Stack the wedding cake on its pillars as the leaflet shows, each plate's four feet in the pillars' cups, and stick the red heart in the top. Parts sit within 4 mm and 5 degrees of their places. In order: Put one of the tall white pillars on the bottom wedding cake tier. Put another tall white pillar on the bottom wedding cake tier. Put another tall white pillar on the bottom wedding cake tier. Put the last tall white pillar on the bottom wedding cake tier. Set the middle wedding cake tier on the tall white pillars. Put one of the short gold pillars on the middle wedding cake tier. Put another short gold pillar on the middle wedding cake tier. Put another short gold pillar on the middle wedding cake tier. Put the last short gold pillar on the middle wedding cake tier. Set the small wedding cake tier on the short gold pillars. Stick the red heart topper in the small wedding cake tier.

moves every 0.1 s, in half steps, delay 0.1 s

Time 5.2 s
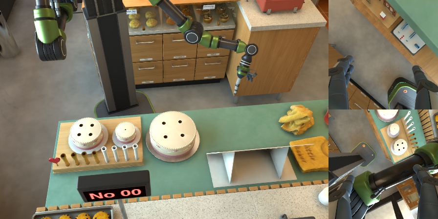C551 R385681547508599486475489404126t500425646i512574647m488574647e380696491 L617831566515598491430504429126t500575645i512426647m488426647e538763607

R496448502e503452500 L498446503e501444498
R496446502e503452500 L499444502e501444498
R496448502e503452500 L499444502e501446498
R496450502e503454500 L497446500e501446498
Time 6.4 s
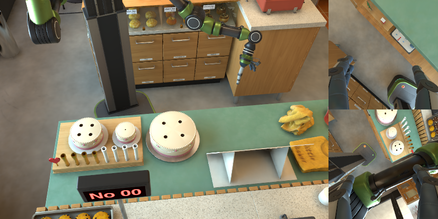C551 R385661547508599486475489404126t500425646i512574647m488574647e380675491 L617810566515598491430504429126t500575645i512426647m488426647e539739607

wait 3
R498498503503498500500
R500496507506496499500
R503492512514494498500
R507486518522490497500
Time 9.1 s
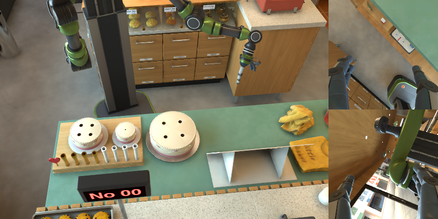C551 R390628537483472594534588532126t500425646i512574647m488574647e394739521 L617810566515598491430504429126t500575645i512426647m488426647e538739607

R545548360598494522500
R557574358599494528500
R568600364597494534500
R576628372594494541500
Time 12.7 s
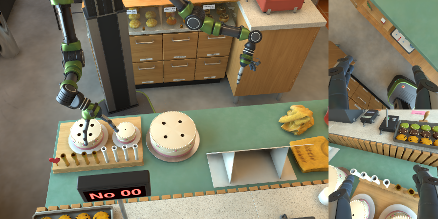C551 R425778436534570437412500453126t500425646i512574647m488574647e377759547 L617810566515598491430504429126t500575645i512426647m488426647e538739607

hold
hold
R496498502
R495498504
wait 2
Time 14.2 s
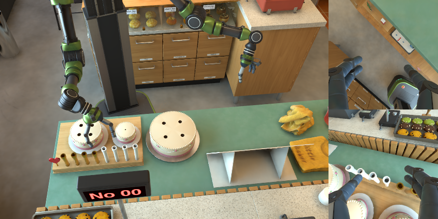C551 R424787437534570437412500453090t500446645i512553646m488553646e376760548 L617810565515598491430504429090t500554646i512447647m488447647e539738606

R497502500t500512500i500488500m500488500 Lt500489500i500511500m500511500
Rt500512500i500488500m500488500 Lt500489500i500511500m500511500
Rt500512500i500488500m500488500 Lt500489500i500512500m500512500
Rt500512500i500488500m500488500 Lt500489500i500512500m500512500
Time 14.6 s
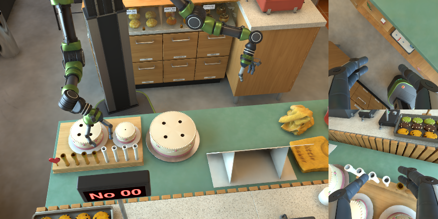C551 R424787437534570437412500453061t500460645i512539647m488539647e376760548 L617810565515598491430504429064t500541646i512460647m488460647e539738606

Rt500503500i500498500m500498500 Li500507500m500507500
Rt500513497i500490498m500490498 Lt500491498i500507499m500507499
Rt500502500i500499500m500498500 L494496501t500497500i500504500m500504500
Rt500513497i500490498m500490498 L493494502t500492498i500506499m500506499
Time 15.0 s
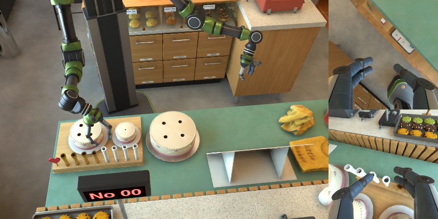C551 R424787437534570437412500453038t500473644i512528646m488528646e376760548 L617810565515598491430504429042t500530645i512471646m488471646e539738607

Rt500498501i500499501m500500501 Lt500482495i500514497m500514497
Rt500506499i500495500m500495500 L496496502t500496499i500503499m500503499
Rt500495502i500502501m500502501 Lt500505502i500497501m500497501
hold
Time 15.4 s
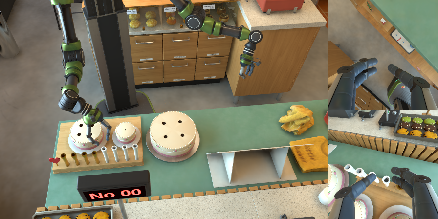C551 R424787437534570437412500453032t500476644i512525646m488525646e376760548 L617810566515598491430504429029t500523644i512477645m488477645e539739607

Li500496501m500496501
R496502502
R496512502
R494526501
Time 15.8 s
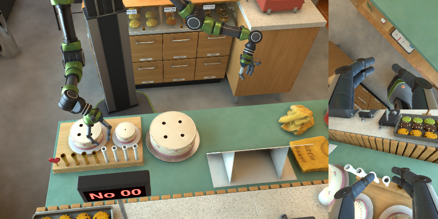C551 R424788437534570437412500453038t500472646i512527646m488527646e376760549 L617810566515598491430504429038t500528646i512473647m488473647e539739607

R493546500
R492560497
R492568497499500502500
R494562498
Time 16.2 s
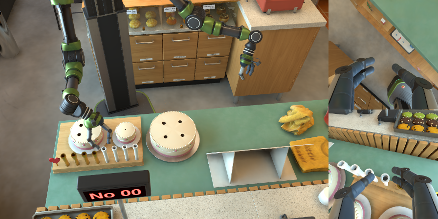C551 R424797436534570437412500453038t500472646i512527646m488527646e376760549 L617810566515598491430504429038t500528646i512473647m488473647e539739607

R496548499
R496530499
R497514500
hold
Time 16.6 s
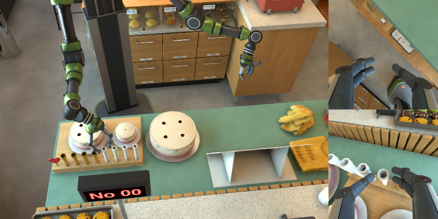C551 R423804436533570437412499453038t500472646i512527646m488527646e376760549 L617810566515598491430504429038t500528646i512473647m488473647e539739607

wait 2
Rt500505500i500496500m500496500
hold
Rt500505500i500496500m500496500
Rt500505500i500496500m500496500
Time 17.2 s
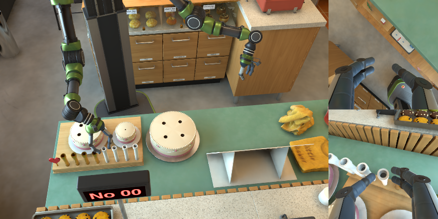C551 R423804436533570437412499453032t500475646i512524646m488524646e376760548 L617810566515598491430504429038t500528646i512473647m488473647e539739607

Rt500505500i500496500m500496500
Rt500505500i500496500m500496500
Rt500505500i500496500m500496500
Rt500505500i500496500m500496500
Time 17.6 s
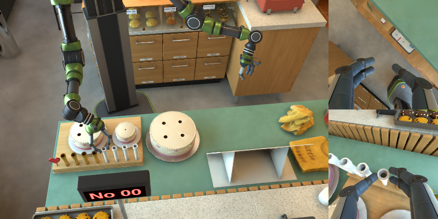C551 R423804436533570437412499453022t500481646i512520646m488520646e376760548 L617810566515598491430504429038t500528646i512473647m488473647e539739607

R497494500t500500499i500501500m500496500
R497484500t500499499m500496500
R497462500t500503499i500498499m500499500
R497434500t500508498i500495499m500498499
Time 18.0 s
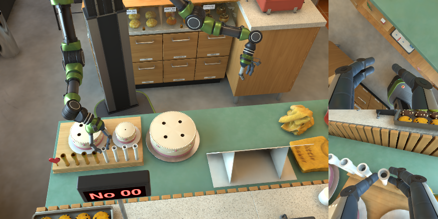C551 R423803436533570437412499453020t500482646i512520647m488517647e376760548 L617810566515598491430504429038t500528646i512473647m488473647e539739607

R498408506
R501390516t500506499
R510394537500498500500i500494499m500496499
R529416568500496500500t500506498i500493498m500495498
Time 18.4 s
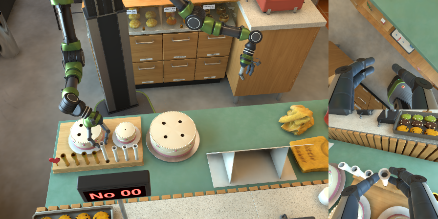C551 R423790436533570437412499453017t500485645i512520647m488517647e376760549 L617810566515598491430504429038t500528646i512473647m488473647e539739607

R553440586501494498500i500492497
R579458585501494498500t500508497i500492497m500495498
R601470569501494498500i500491497m500494498
R618478549498492499500t500507497i500493498m500496499
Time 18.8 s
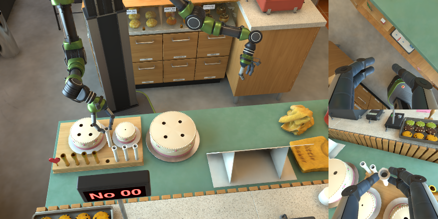C551 R432778449535570438413499451016t500485646i512519647m488516646e377763556 L617810566515598491430504429038t500528646i512473647m488473647e539739607

R626484530498492499500t500506498i500494498m500497499
R630486518500492500500
R631490511501492498500
R633490508501492498500i500493498m500496499
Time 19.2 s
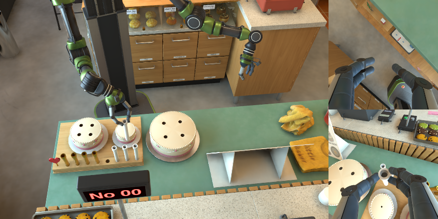C551 R453775455537570439415499447016t500485645i512520647m488516646e384762555 L617810566515598491430504429038t500528646i512473647m488473647e539739607

R633492508500492497500t500507498i500492498m500495499
R633494511498492499500t500508497m500494498
R631498514498492499500
R631500517500492500500m500495498
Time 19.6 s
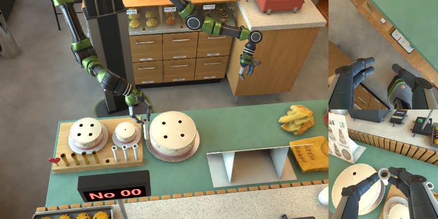C551 R477774456540570441417500444016t500485645i512519647m488516646e394758549 L617810565515598491430504429038t500528646i512473647m488473647e539739607

R629502520500492500500i500491497
R629504523501492498500
R623508528500492497500
R613510528
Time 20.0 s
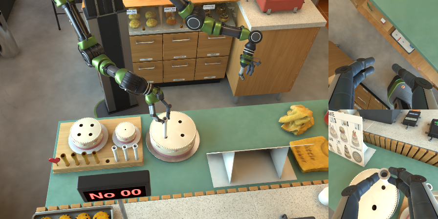C551 R500775459542570443420500440016t500485645i512519647m488516646e406751544 L617810566515598491430504429038t500528646i512473647m488473647e539739607

R592514527498496499500
R562514520500496500500
R535512513
R514508508t500506498i500492498m500496499
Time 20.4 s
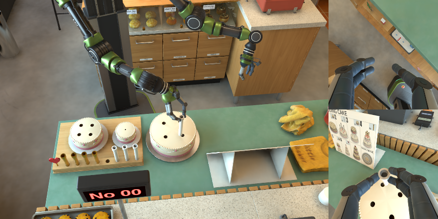C551 R518777463544570444422500438016t500485645i512519647m488516646e416744542 L617810566515598491430504429038t500528646i512473647m488473647e538739607

Rt500505498i500493498m500497499
hold
hold
R495504506501500498500
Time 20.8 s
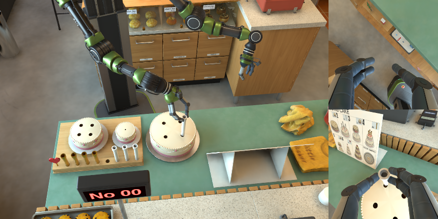C551 R519778464545570445422500437016t500484645i512519647m488516646e417744542 L617810565515598491430504429038t500528646i512473647m488473647e538739607

R493512510
R493520510
R494524508501500498500
R496530505
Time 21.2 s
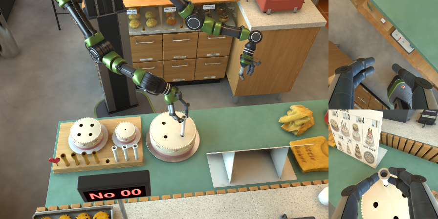C551 R519781465545570445422501437016t500484645i512519647m488516646e416745543 L617810566515598491430504429038t500528646i512473647m488473647e538739607

R496540502
R496554502
R496570502
R496578502
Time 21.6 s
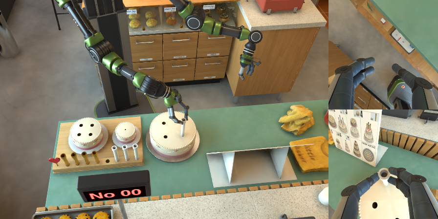C551 R519787465545570445422501437016t500484645i512519647m488516646e416745543 L617810566515598491430504429038t500528646i512473647m488473647e538739607

R497576500
R496558502
R496540502
hold
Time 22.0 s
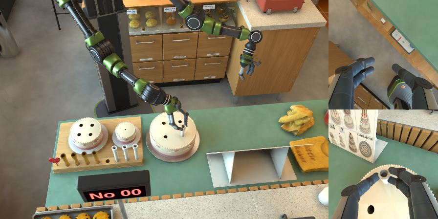C551 R519801465545570445422501437016t500484645i512519647m488516646e417743542 L617810565515598491430504429038t500528646i512473647m488473647e538739607

R496508502
hold
hold
hold
Rt500502500i500496499m500499500
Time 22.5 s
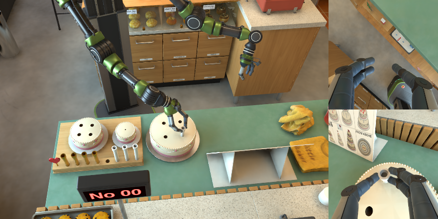C551 R519803465545570445422501437016t500484645i512519647m488516646e417743542 L617810566515598491430504429038t500528646i512473647m488473647e538739607

R499496502t500500501i500499500m500500501
R498486503t500499500i500502500m500502500
R492474504t500498500i500503500m500503500
R479452502t500496499i500504499m500504499
R458440497500502500500t500490500i500507500m500508500
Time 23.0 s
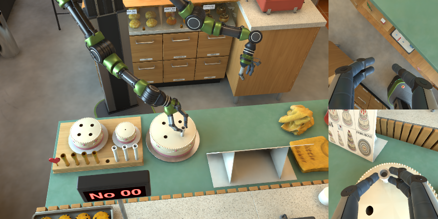C551 R519801465545570445422501437020t500483646i512521647m488517646e417744542 L617810565515598491430504429038t500528646i512473647m488473647e538739607

R423444483i500506500m500508500
R392462471500504500500t500493500i500503500
R374478462498506499500
R367488458498506499500
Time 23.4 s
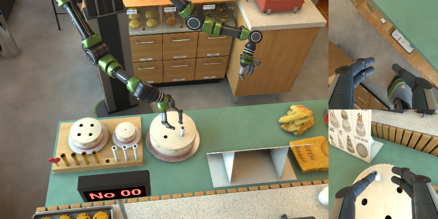C551 R508793463545570445421501438036t500473646i512527647m488525646e409750545 L617810566515598491430504429038t500528646i512473647m488473647e538739607

R366492456499506502500m500501500
R366494456499506502500
R366498456499508502500
R366500456500508500500
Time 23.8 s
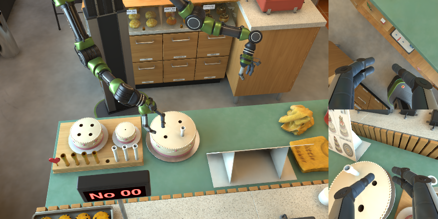C551 R486791455543570443419501441038t500472646i512527646m488527646e397756548 L617810565515598491430504429038t500528646i512473647m488473647e539739607

R366502456500508500500
R366502456500506500500
R366506456499506502500
R369508456499506502500
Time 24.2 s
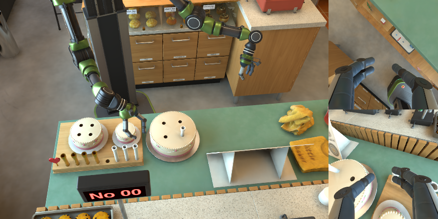C551 R463792448540570441417501444038t500472646i512527646m488527646e388759549 L617810566515598491430504429038t500528646i512473647m488473647e539739607

R378514460499506502500
R392516465
R418518473500504500500
R446518483
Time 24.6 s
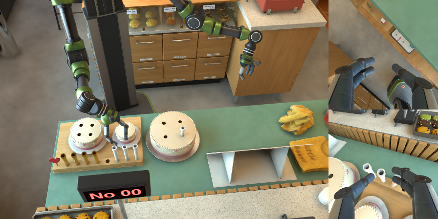C551 R442794441538570439415500447038t500472646i512527646m488527646e381760548 L617810566515598491430504429038t500528646i512473647m488473647e539739607

R471512492
hold
hold
hold
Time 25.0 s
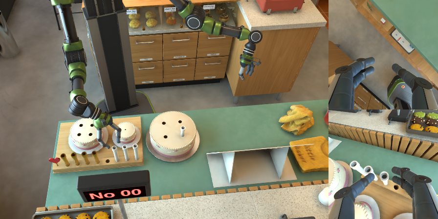C551 R435796438538570439415500447038t500472646i512527646m488527646e379760547 L617810566515598491430504429038t500528646i512473647m488473647e539739607

R497506500
R498514499
R499528494
R500538493
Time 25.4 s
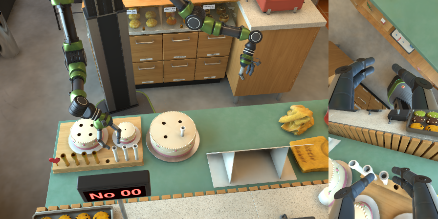C551 R435798438537570439415500448038t500472646i512527646m488527646e379760547 L617810566515598491430504429038t500528646i512473647m488473647e539739607

R501538496
R500528497
R497514500
hold
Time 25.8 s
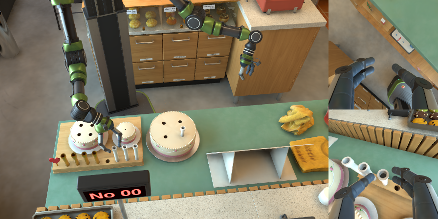C551 R436804437538570439415500448038t500472646i512527646m488527646e380759546 L617810565515598491430504429038t500528646i512473647m488473647e539739607

hold
R497500500
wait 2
Rt500505500i500495500m500496500
hold
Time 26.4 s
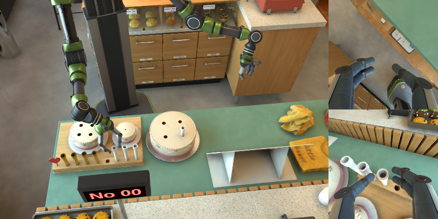C551 R435804437537570439415500448038t500472646i512527646m488527646e380759546 L617810566515598491430504429038t500528646i512473647m488473647e539739607

Rt500505500i500495500m500496500
Rt500505500i500495500m500496500
Rt500505500i500495500m500496500
Rt500505500i500495500m500496500
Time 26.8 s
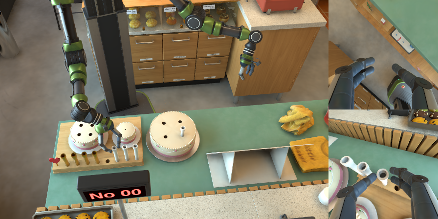C551 R435804437537570439415500448027t500478646i512521646m488523646e380759546 L617810566515598491430504429038t500528646i512473647m488473647e539739607

Rt500505500i500495500m500496500
Rt500501500i500499500m500496500
R498492503i500500499m500496501
R498482503i500500499m500496500
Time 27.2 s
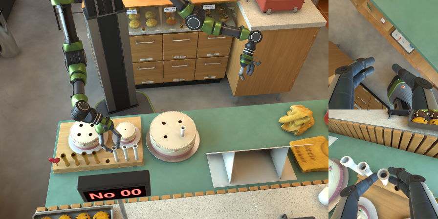C551 R435804437537570439415500448020t500482646i512519647m488518646e380759546 L617810566515598491430504429038t500528646i512473647m488473647e539739607

R499458502m500495500
R497428500t500504499i500498500m500498499
R498402506t500508497i500495499m500497498
R501384516500498500500t500511496i500493498m500495497
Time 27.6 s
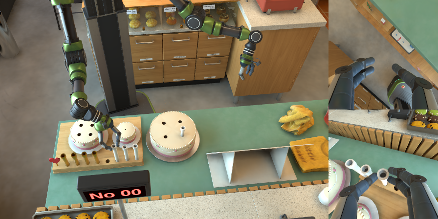C551 R436798437537570439415500448020t500481646i512519646m488515647e380759546 L617810565515598491430504429038t500528646i512473647m488473647e539739607

R517392537m500494498
R542414565500496500500t500508497i500492497
R569442582500494500500
R592460584500492500500
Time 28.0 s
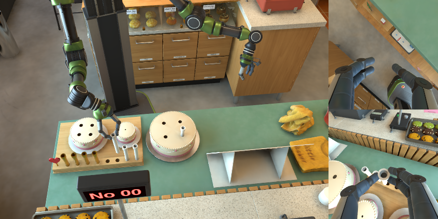C551 R439781442538570439415500447017t500483645i512519646m488515646e380760549 L617810565515598491430504429038t500528646i512473647m488473647e539739607

R605472577500490500500t500506498i500493498m500495498
R614482568500490500500t500505499i500494499m500496499
R620486560500490497500
R624490558500490497500
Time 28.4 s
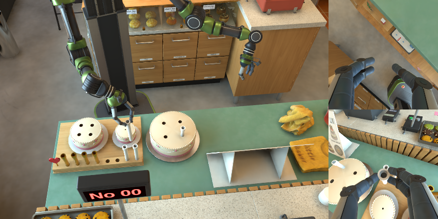C551 R459775457541570442418499442017t500483645i512518647m488515646e386761554 L617810566515598491430504429038t500528646i512473647m488473647e539739607

R624492558500488497500
R624494558500488500500
R622496560500490500500
R622498560500490500500
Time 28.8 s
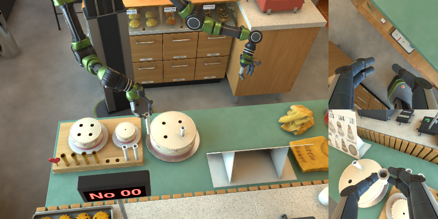C551 R481774466545570444422500437017t500483646i512518647m488515646e394759554 L617810565515598491430504429038t500528646i512473647m488473647e539739607

R620504563501490498500t500507497i500493497
R619504565500490497500t500508497m500495498
R612508564500492497500i500492497
R601512562498492499500
